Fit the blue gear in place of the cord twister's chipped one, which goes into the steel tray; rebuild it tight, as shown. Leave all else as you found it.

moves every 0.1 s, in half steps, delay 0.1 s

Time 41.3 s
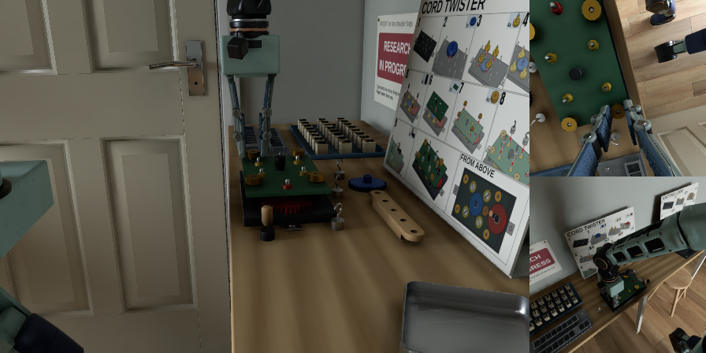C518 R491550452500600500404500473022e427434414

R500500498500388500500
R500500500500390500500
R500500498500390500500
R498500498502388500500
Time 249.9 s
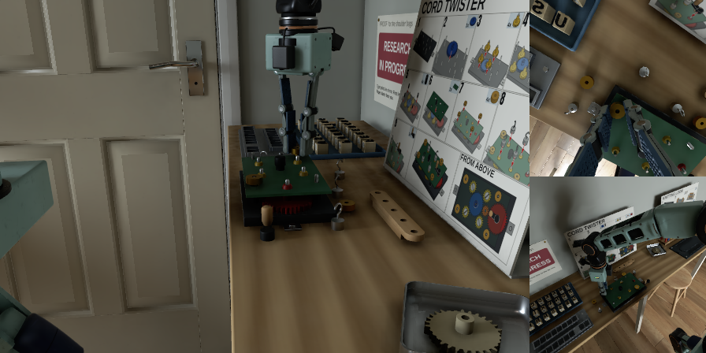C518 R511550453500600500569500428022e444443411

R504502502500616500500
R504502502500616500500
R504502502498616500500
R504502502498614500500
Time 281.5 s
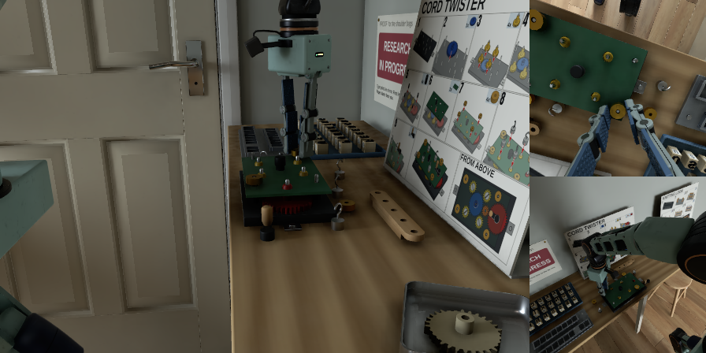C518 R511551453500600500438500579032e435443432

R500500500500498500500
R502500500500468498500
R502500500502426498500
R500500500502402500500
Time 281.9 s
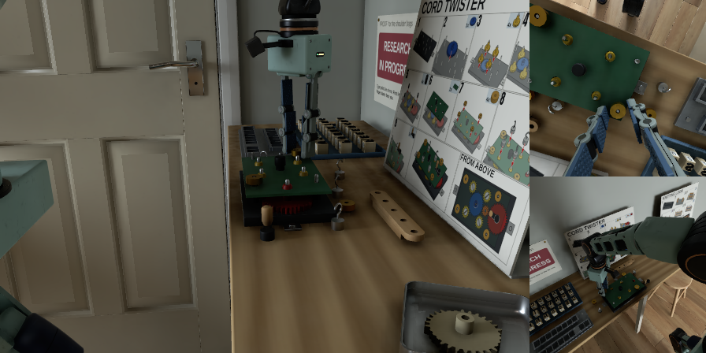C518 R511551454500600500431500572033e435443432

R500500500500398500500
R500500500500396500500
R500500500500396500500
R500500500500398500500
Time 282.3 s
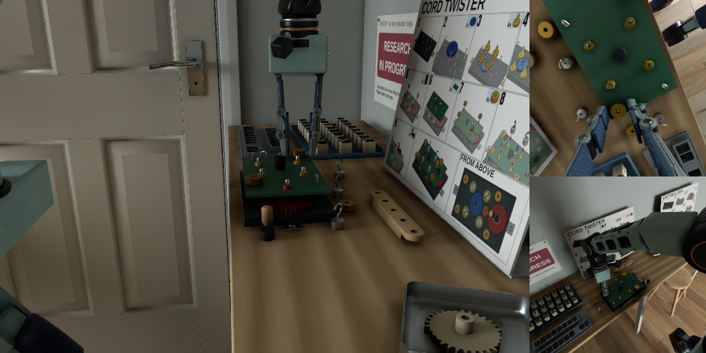C518 R511551454500600500400500504033e437442427

R500500502500396500500
R500500500502428500500
R500500500502472500500
hold
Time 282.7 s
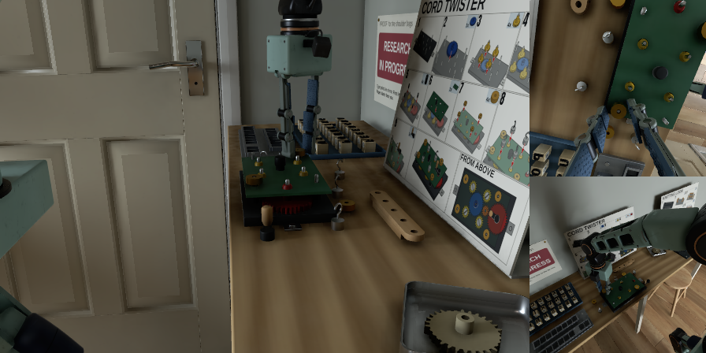C518 R511551454499600500420500440033e439442423

R500500500500500500480
hold
hold
hold
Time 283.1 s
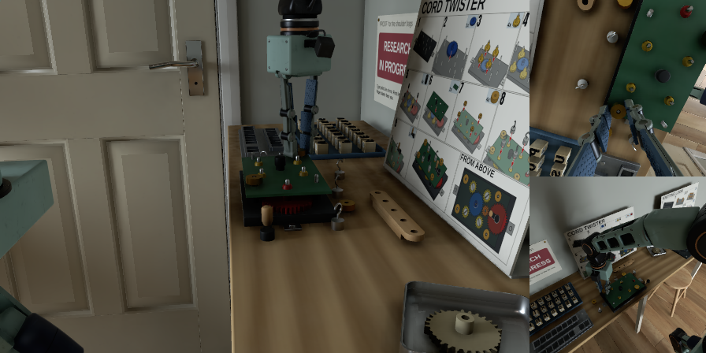C518 R511551453499600500422500437023e439442422

hold
R502498502500512500500
R502498502500526500500
R502498502500532500500
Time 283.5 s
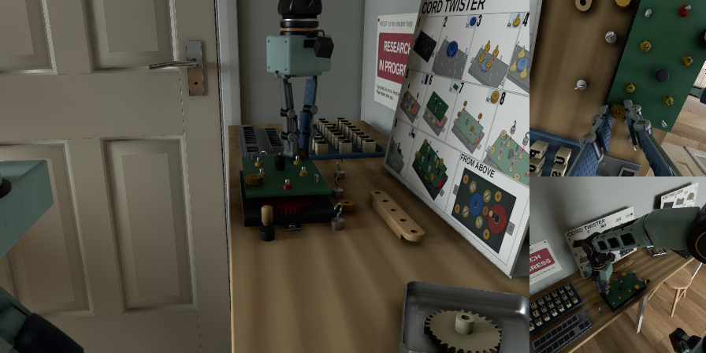C518 R511551453499600500420500440022e439442423

R502498502500534500500
R502498502500530500500
R502498502500520500500
R502498502500514500500
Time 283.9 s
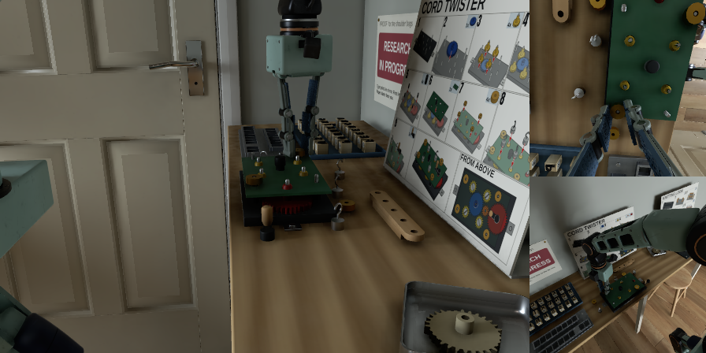C518 R511551453499600500408500460022e438442424

R502498502500512500500
R502498502500514500500
R500500500500496500500
hold
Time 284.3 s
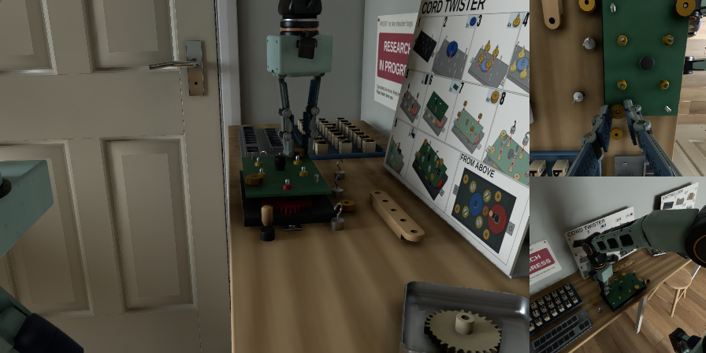C518 R511551453499600500405499468022e438442424

hold
hold
hold
R500500500500500500512
hold
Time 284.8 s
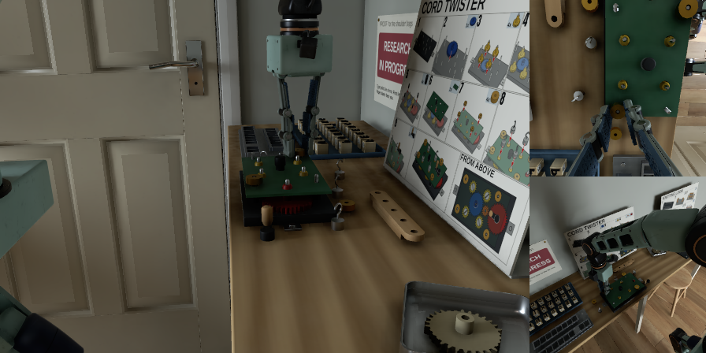C518 R511551453499600500406499465023e438442424

hold
hold
R500490500500496500500
R500472498500490500500
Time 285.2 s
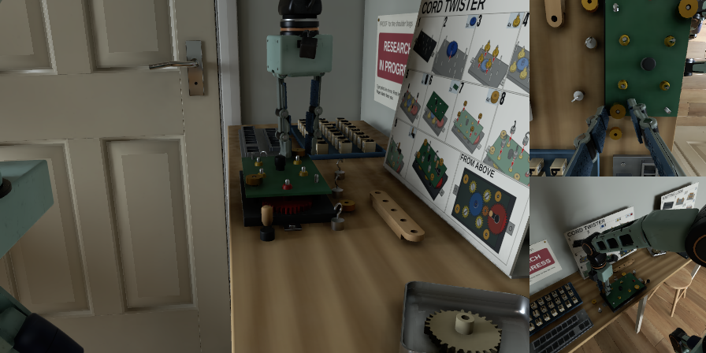C518 R511550453499600500407499464034e438442424

R505466489500480500500
R510476475500470500500
R517488454500458500500
R525496433500444500500
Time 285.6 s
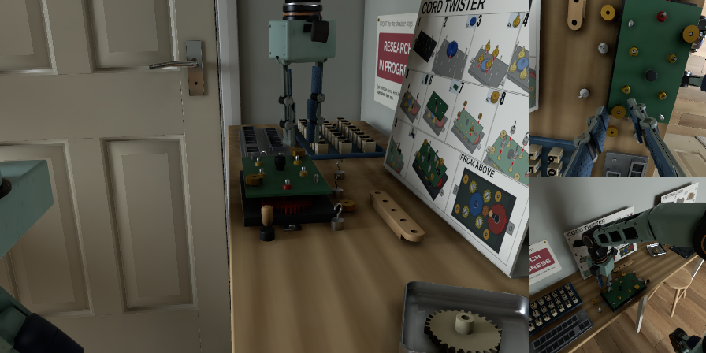C518 R513545450499600500415499448034e437441422

R530500419500434500500
R532500414502432500500
R533500412500430500500
R535500410500430500500
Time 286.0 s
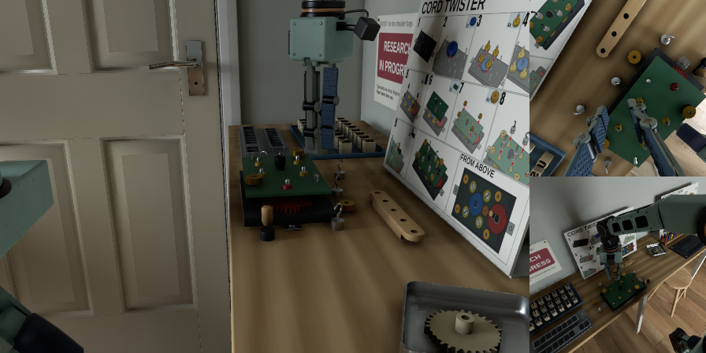C518 R519544432499600500450500414034e440440413

R530502421500436500500
R523504433500446498500
R518510456500454498500
R510520477500464500500
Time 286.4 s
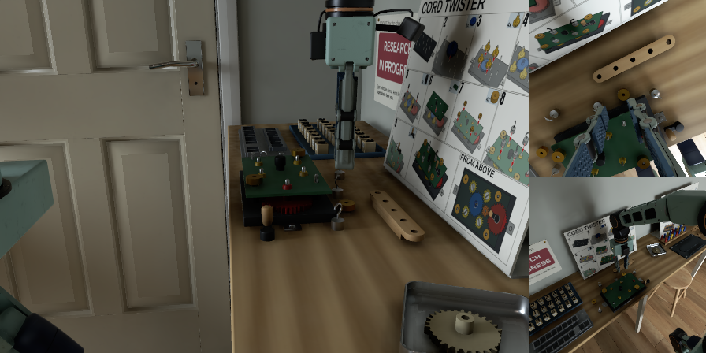C518 R525545415499600500493500400034e445442405

R503522492498476500500
hold
R500502500
hold
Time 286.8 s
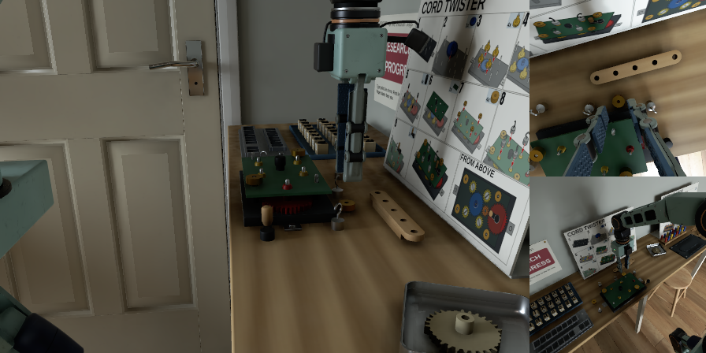C518 R526548413499600499508499400034e447443403

hold
R498516500
R496534500
R496546498
R496544498
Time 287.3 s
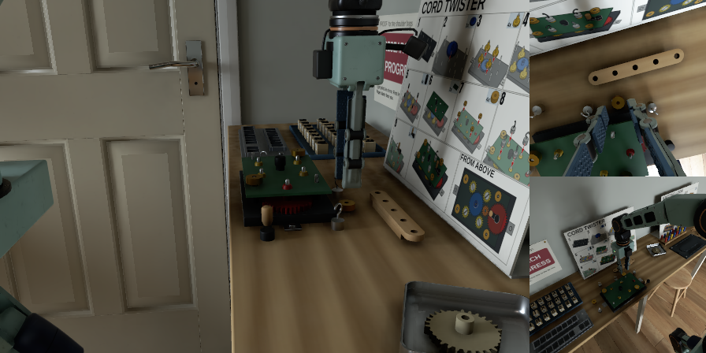C518 R526552413499600499508499400034e448444403

R498536498
R498526500
R500514500
R500504500502500500466
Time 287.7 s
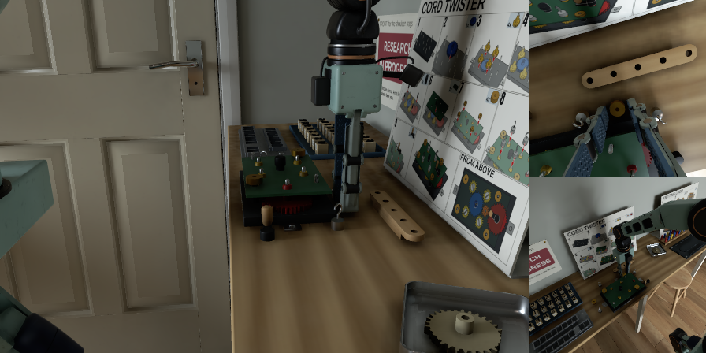C518 R525560413499600499508499400034e450446403

hold
hold
hold
hold
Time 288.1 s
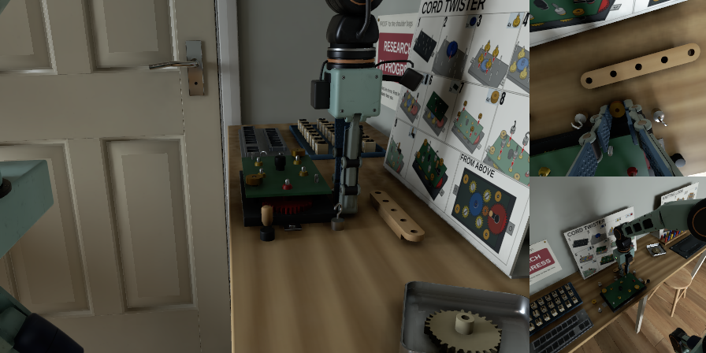C518 R525560413499600500508500400022e450446403

hold
R500496500
R500476500
R500456500500496498500
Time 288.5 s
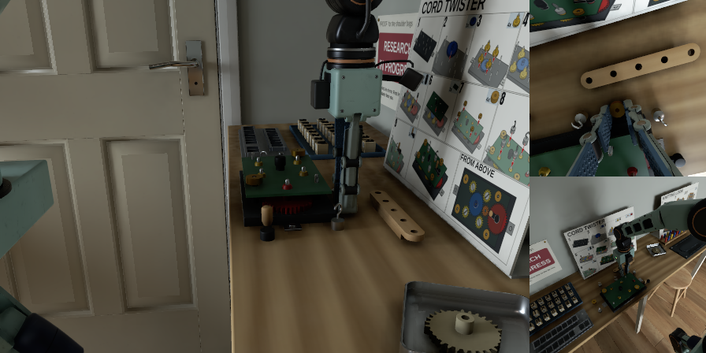C518 R525560413499600500508500400022e450446403

R500446500500476500500
R500452500500454500500
R498466500500430500500
R494476503500410500500
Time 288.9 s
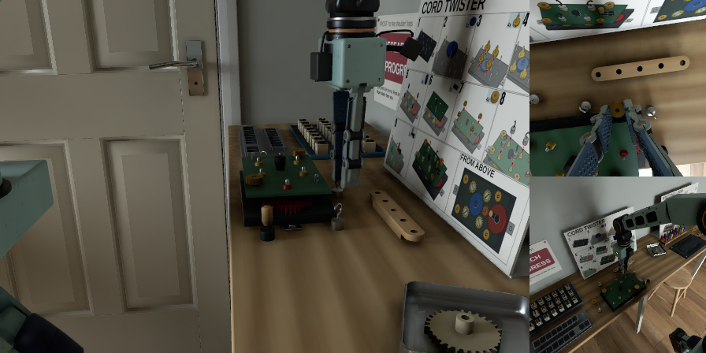C518 R525550413500600500526500403022e446443401

R494480503500404500500
R492482503500402500500
R488486505500402500500
R487488507500402500500
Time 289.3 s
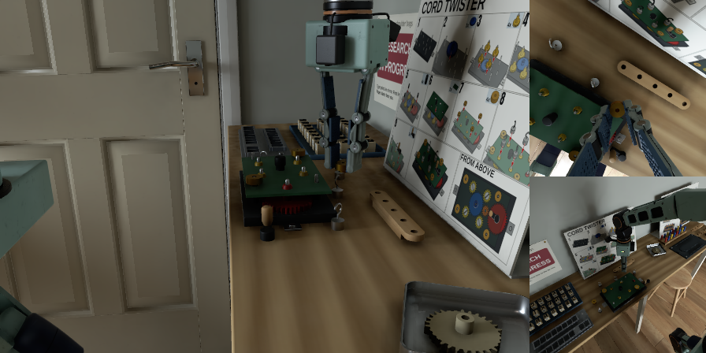C518 R524545414500600499583500444022e444441397

R485490508500402500500
R481494506502402500500
R479496508502400500500
R479496508500400498500
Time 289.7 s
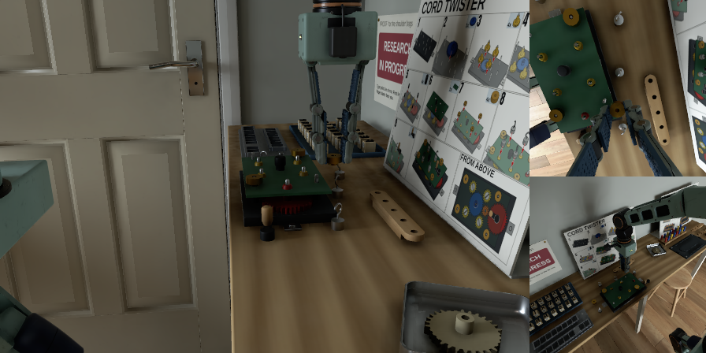C518 R520543415500600500599500515022e442440393

R479502510500404500500
R481506508500402500500
R486512505502402500500
R490516503502410500500
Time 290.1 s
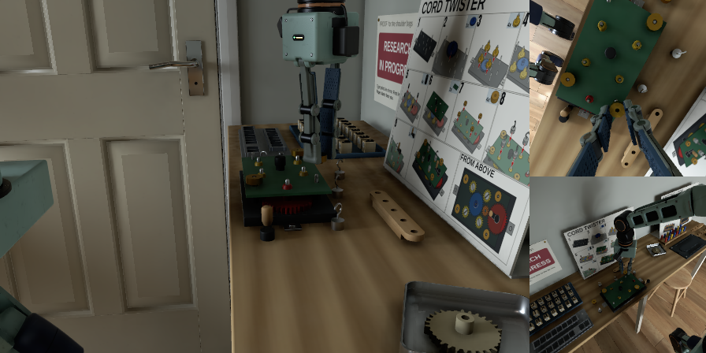C518 R516543417501600500562500579022e440439389

R496512500500444500500
R498504500500480500500
R500498500
R500498500500500500500
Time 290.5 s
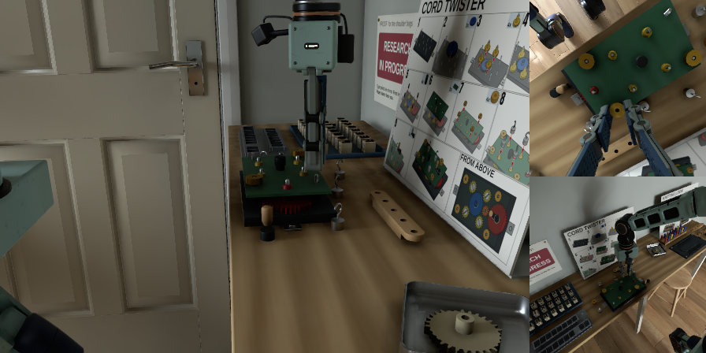C518 R515546417501600500523500597022e440439386

R502502500
R502510500
R502516500
R502520500
